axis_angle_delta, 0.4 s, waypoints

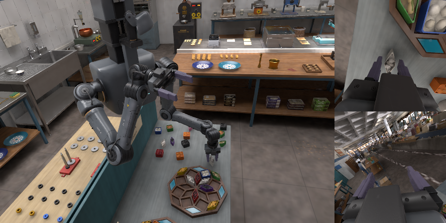R 502 -1 775, 95 30 -8, 27 -93 -26, 94. L 326 353 41, 0 1 -100, -55 -83 0, 45. Base. Camera 1066 -426 1143, -71 44 -55, 57 81 -8

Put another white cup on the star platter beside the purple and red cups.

right position: 0.0 0.0 0.0
left position: 0.0 0.0 -1.0; rotation: -0.57 -0.82 0.05 0.1
base: 0.0 0.0 0.0
